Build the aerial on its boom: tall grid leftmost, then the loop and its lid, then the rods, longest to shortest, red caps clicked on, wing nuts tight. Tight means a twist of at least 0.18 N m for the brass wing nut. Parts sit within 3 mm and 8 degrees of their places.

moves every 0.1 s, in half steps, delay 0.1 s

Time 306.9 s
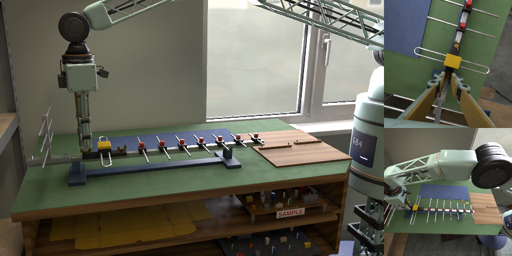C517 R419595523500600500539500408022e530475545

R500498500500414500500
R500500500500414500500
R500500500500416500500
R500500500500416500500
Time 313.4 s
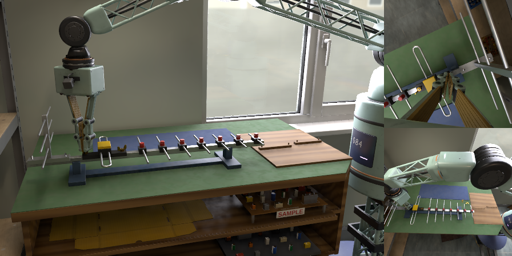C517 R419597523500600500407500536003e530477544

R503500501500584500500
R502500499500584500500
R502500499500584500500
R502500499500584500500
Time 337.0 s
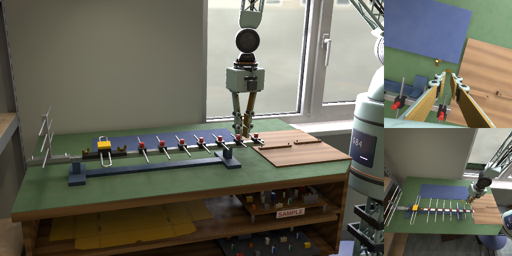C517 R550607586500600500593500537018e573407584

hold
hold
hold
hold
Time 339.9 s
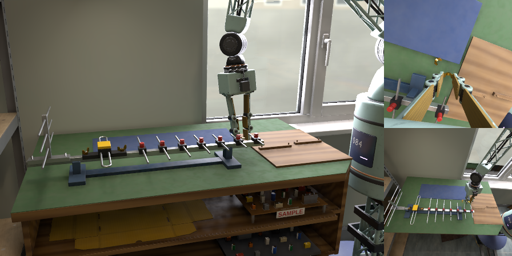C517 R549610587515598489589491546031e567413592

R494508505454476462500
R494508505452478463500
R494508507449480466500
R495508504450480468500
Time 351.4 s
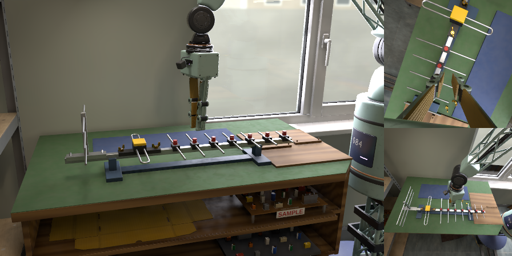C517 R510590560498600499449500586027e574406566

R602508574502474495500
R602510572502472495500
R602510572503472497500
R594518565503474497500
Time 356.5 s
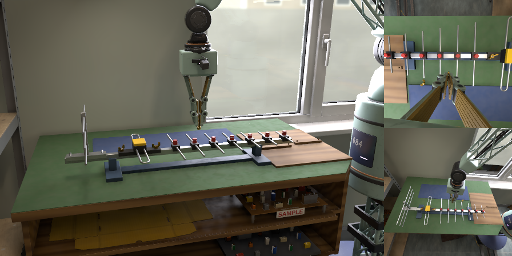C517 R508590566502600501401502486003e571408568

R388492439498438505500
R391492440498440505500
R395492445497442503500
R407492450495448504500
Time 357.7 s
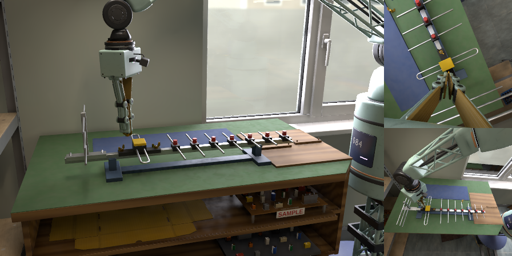C517 R448586533502600501474501404003e546441550

R445512470499468503500
R457510478499476503500
R471508485499484503500
R483506492497490503500
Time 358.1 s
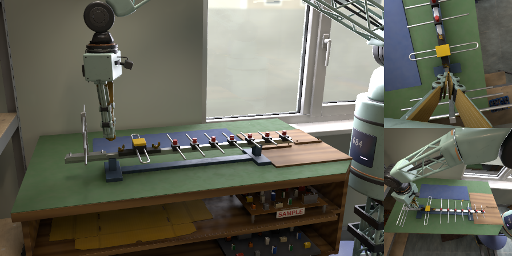C517 R436588527502600501497501400003e540453547

R493504499
R498504501
R500504500
hold
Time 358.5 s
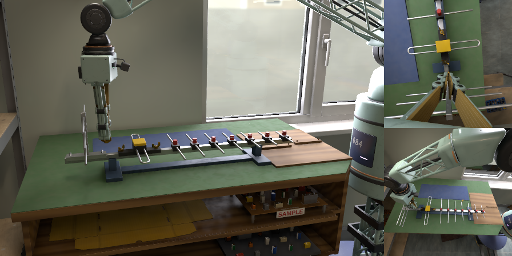C517 R434589526500600500501500400003e539454547

hold
hold
R492506502
R486514502
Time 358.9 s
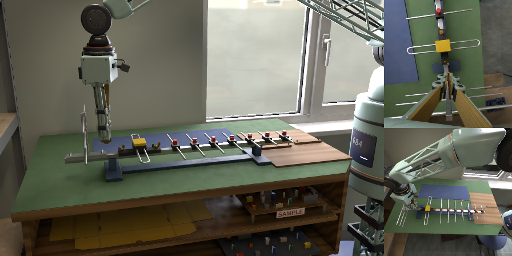C517 R434589526500600500501500400003e539454547

R481520502
R483518501
R489518501501500502500
R496518500
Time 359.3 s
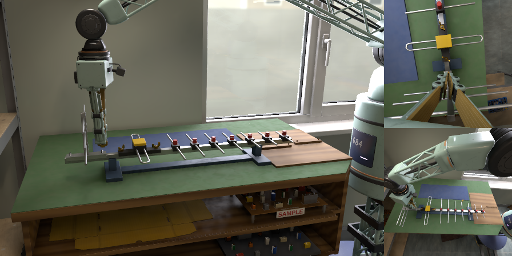C517 R431593526501600500501500400003e536460547

R499516498
R500514500
R500508500
hold
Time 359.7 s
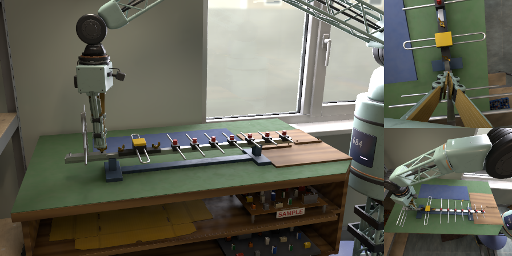C517 R430596526500600500501500400003e536462546

hold
R501500502500536500500
R501502502500570500500
R501502502500584500500
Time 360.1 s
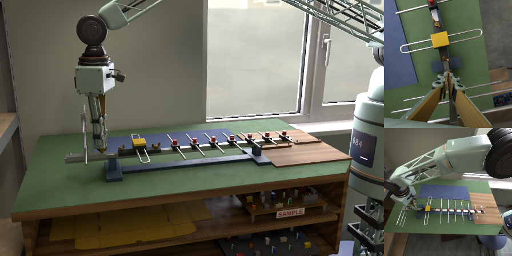C517 R430597526500600500484500401003e536462546

R503502501500584500500
R503502501500586500500
R503502501500586500500
R503502501499584498500
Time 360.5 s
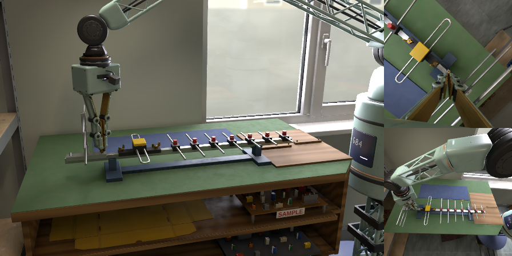C517 R430597527499600500435500424003e536461547

R504502500499584498500
R504502500500584500500
R504502498500582500500
R504502498499582498500
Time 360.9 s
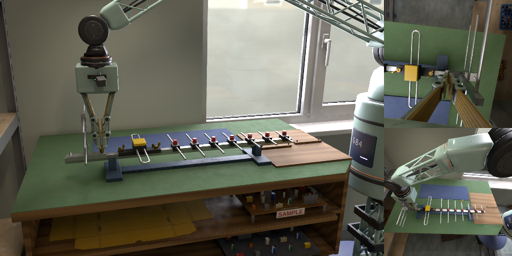C517 R431597527499600500401499484003e536461547

R504502498499582498500
R504502498498580501500
R503502497498580501500
R503502497499582498500
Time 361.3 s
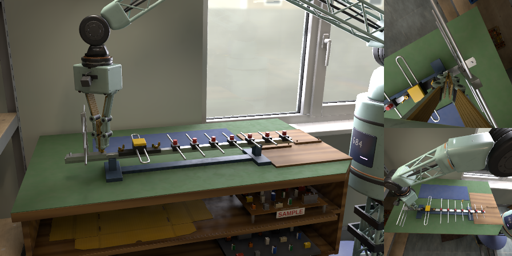C517 R432597527499600500407499536003e536460547

R503502497497582499500
R503502497497580499500
R500502496500580500500
R500502496499580498500
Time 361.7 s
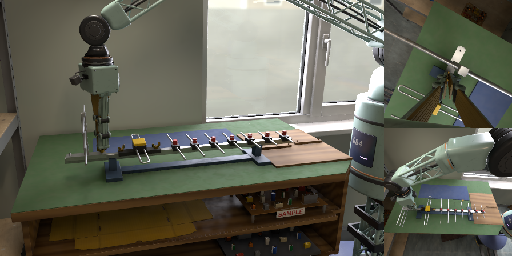C517 R432597527500600500449500586003e536460546

R500502496498580501500
R500502496497582499500
R500502496499582498500
R498502496500580500500
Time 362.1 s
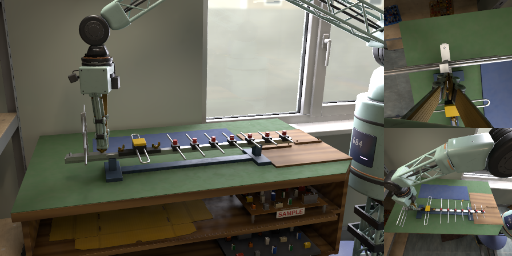C517 R432597526500600500507500600003e536460546

R497502495498580501500
R498502496498582501500
R498502496498582501500
R497502497500580500500
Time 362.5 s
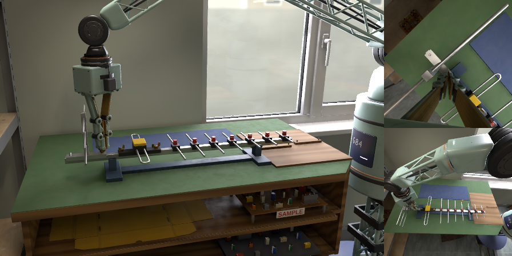C517 R432597526500600500562500578003e536461546

R497502497500580500500
R497502497498582501500
R497502497499584503500
R497502499499586503500
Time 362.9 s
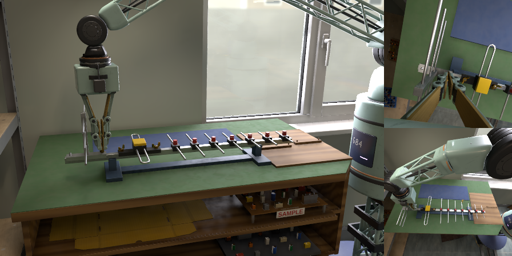C517 R431597525500600500596500529003e536462546

R496502500500586500500
R496502500500584500500
R496502500500584500500
R498502501499584503500
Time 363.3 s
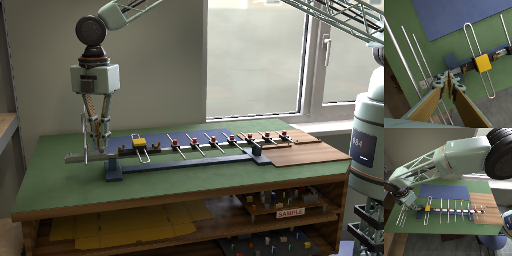C517 R431597525501600500595500467003e535462545

R498502501498586501500
R498502501500586500500
R499502503500584500500
R499502503499572503500
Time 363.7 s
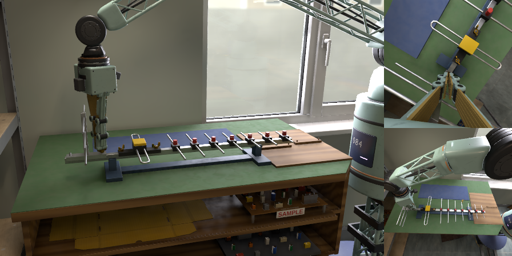C517 R430597526500600500557500418003e535463546

R498502501500540500500
R500502500500512500500
hold
hold
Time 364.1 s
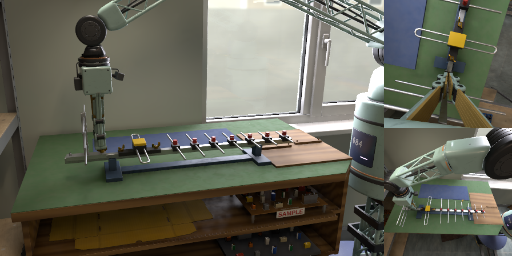C517 R430597526500600500534500406003e535463546

R500502500500500500516
hold
hold
hold
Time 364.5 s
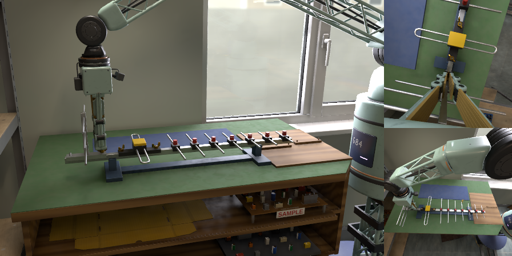C517 R430597526500600500534500406015e535463546

hold
hold
R500496500
R504486500
R507478501500486500500
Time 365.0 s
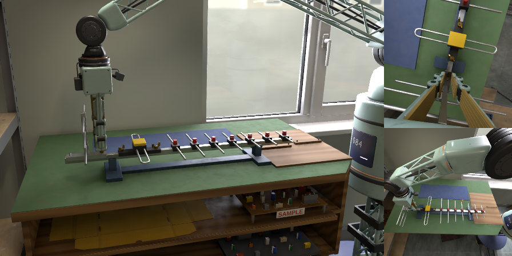C517 R430597526500600500534500406022e535462546

R508480503500454500500
R508490503499428498500
R508498503499416498500
R505500502500414500500
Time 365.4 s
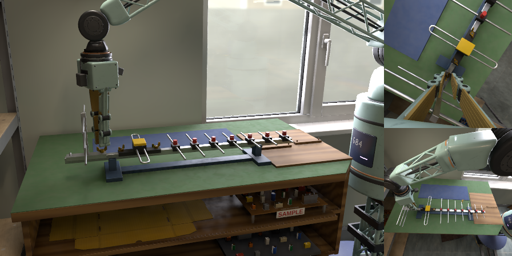C517 R432593526500600500566500425022e537459546

R503500501500414500500
R502500499500416500500
R500500500500416500500
R499500498500416500500
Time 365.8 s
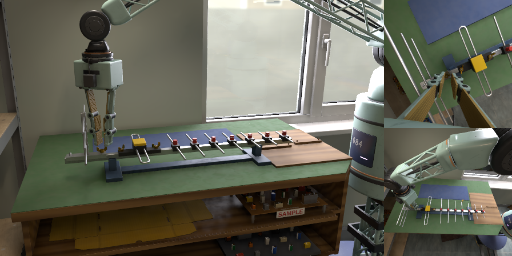C517 R433594527500600500598500478022e537458547

R499500498500416500500
R500502500500416500500
R501500502500414500500
R500500500500416500500
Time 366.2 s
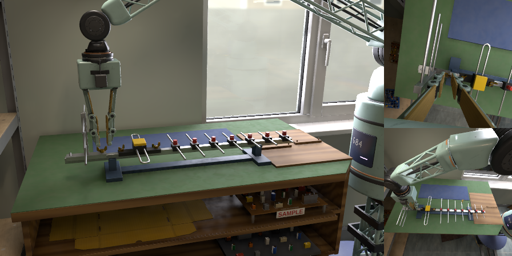C517 R433593526500600500592500540022e537458547

R500500500502416499500
R500500500502416499500
R500500500500414500500
R500500500500414500500
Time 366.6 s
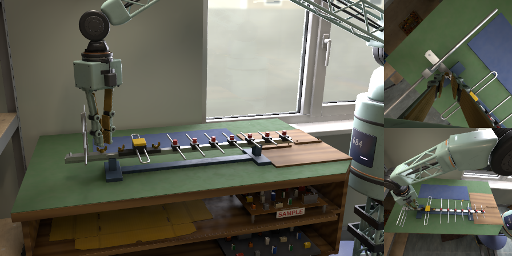C517 R433594526500600500551500586022e537458546

R500500500500416500500
R500500500500416500500
R500500500500416500500
R500500500500416500500
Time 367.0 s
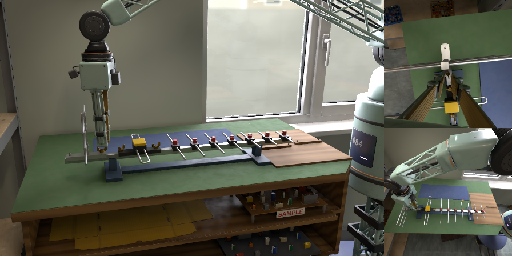C517 R433594526500600500498500600022e537458546

R500502500500416500500
R500502500500416500500
R500500500500416500500
R500500500500416500500
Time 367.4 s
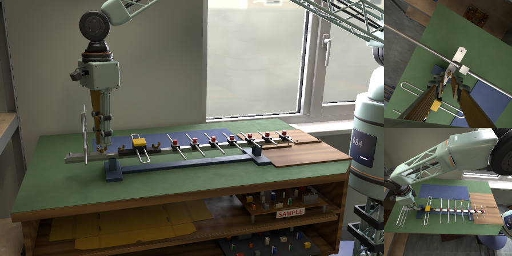C517 R433594527500600500440500580022e537458546

R500500500500414500500
R500500500500414500500
R500500500500416500500
R500500500500416500500
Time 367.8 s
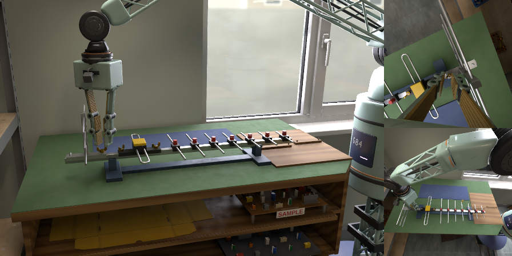C517 R433594526500600500402500522022e537458547

R500500500500416500500
R500500500500416500500
R500500500500416500500
R500500500500416500500
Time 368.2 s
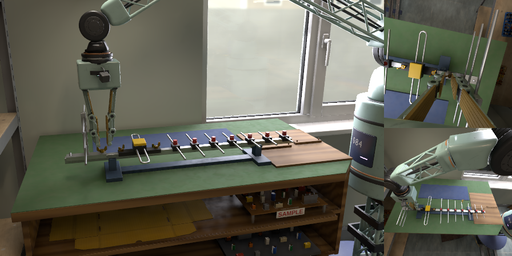C517 R433594526500600500408500461022e537458546

R500500500500416500500
R498500501500416500500
R496500500500414500500
R495500498500414500500
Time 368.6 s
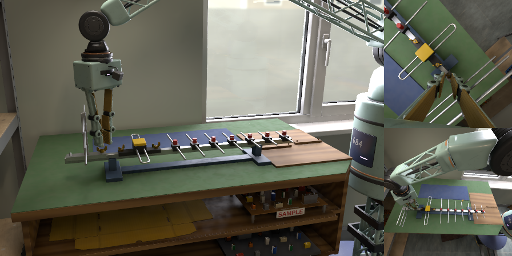C517 R433594526500600500442500419022e537459546

R495500498500416500500
R495502498500430500500
R496510500500460500500
R497516499
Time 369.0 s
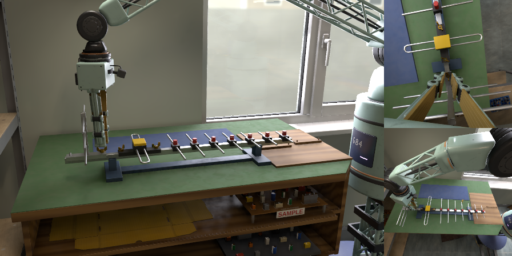C517 R431594526500600500497500400022e536460546

R500514500
R500512500
hold
hold
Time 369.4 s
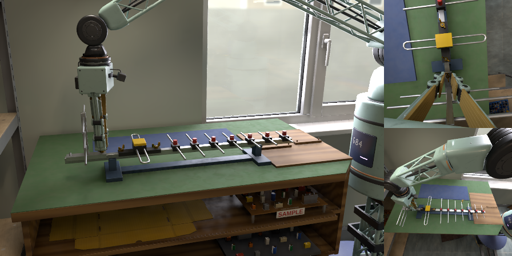C517 R431597526500600500503500400022e536462546

hold
R500500500498500501478
hold
R500500500500500500500
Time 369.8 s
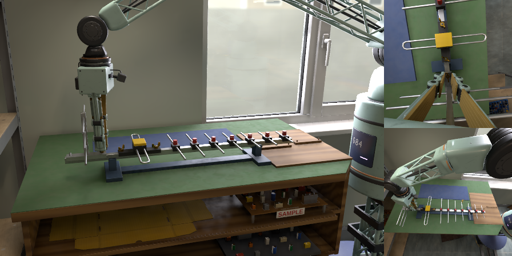C517 R431597526500600500503500400018e536462546

hold
hold
hold
R500500500500502500500
R500500500500528500500
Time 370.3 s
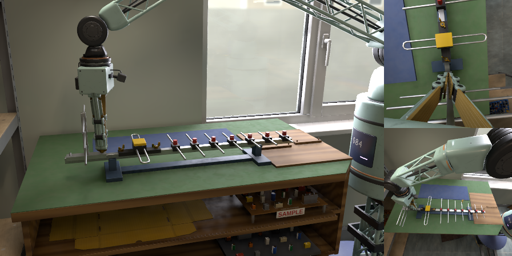C517 R431597526500600500503500400003e536462546

R500500500500562500500
R499500498500580500500
R501500497500584500500
R499500498500584500500
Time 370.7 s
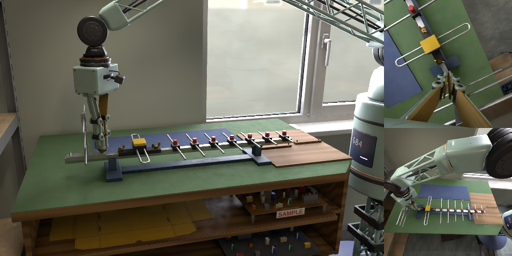C517 R431597526500600500459500409003e536462546

R500500500498584501500
R500500500498586501500
R499500498500586500500
R499500498500584500500
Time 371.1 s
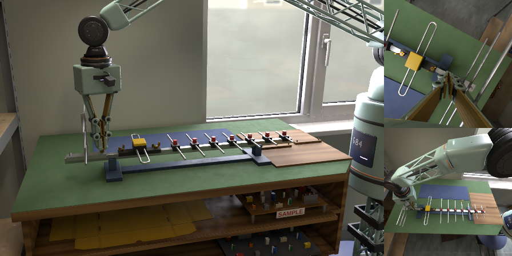C517 R431597526499600500413499450003e536461546

R499500498500584500500
R499500498500584500500
R499500498500584500500
R499500498500586500500
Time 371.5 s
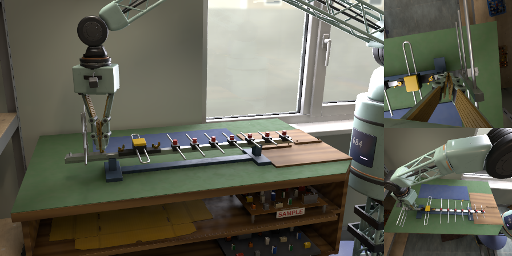C517 R431597526500600500401500510003e536462546

R499500498500586500500
R499500498500584500500
R499500498500584500500
R499500498500584500500
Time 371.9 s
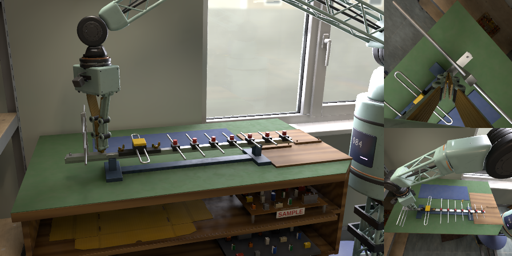C517 R431597526500600500425500567003e536462546

R499500498498584501500
R499500498498584501500
R499500498500586500500
R499500498500586500500
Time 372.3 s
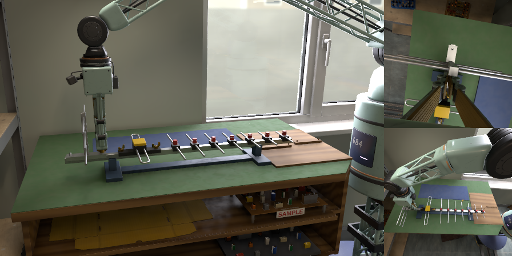C517 R431597526500600500479500598003e536462546

R499500498500584500500
R499500498498584501500
R500500500498584501500
R500500500500586500500
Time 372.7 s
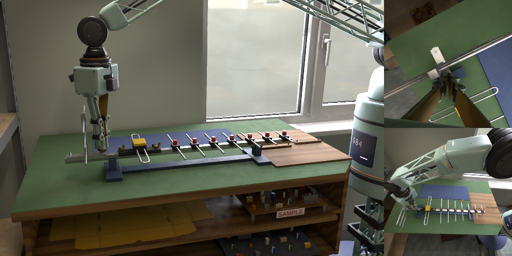C517 R431597526500600500533500595003e536462546

R499500498500586500500
R499500498500584500500
R500500500498584501500
R500500500500584500500
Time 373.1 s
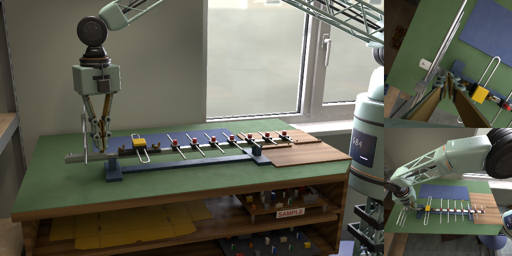C517 R431597526500600500586500551003e536462546

R500500500500584500500
R499500498500584500500
R500500500500586500500
R499500498500586500500
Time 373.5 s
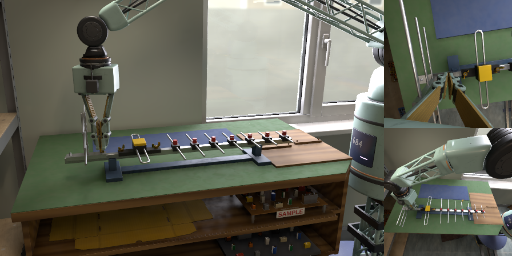C517 R431597526500600500600500491003e536462546

R500500500500584500500
R500500500501584502500
R500500500500584500500
R499500498500584500500
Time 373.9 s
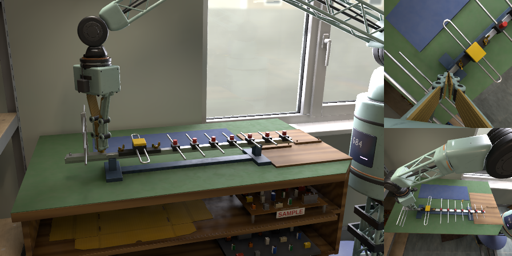C517 R431597526500600500575500434003e536462546

R500500500500584500500
R500500500500558500500
hold
R500500500500504500500
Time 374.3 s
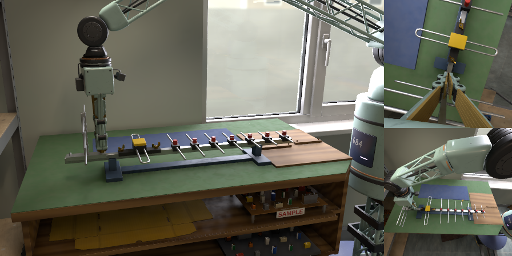C517 R431597526500600500535500406003e536462546

hold
R499500498500500500500
R499500498500500500516
hold
